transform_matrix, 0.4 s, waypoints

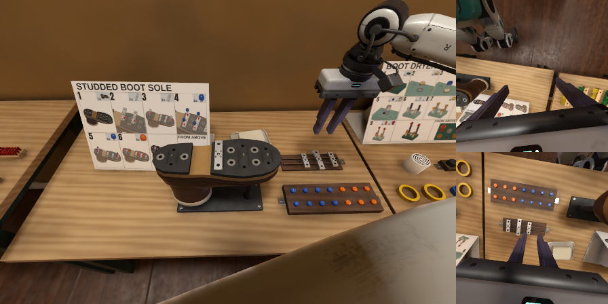R 422 -400 923, 0 0 -100, 29 96 0, 28. L 365 381 1088, 0 0 -100, 0 100 0, 128. Base. Head -18 52. Camera 141 -23 1306, 59 -19 -79, -31 -95 0
right matrix: -0.957 0.291 -0.003 0.422 0.291 0.957 0.004 -0.400 0.004 0.003 -1.000 0.923; gripper: 0.028
left matrix: -1.000 -0.001 0.001 0.365 -0.001 1.000 0.000 0.381 -0.001 0.000 -1.000 1.088; gripper: 0.128
base: 0.000 0.000 0.000
head: -0.315 0.907

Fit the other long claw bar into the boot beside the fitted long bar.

right matrix: -0.959 0.282 0.004 0.426 0.282 0.959 0.000 -0.464 -0.003 0.001 -1.000 0.804
head: -0.314 0.907
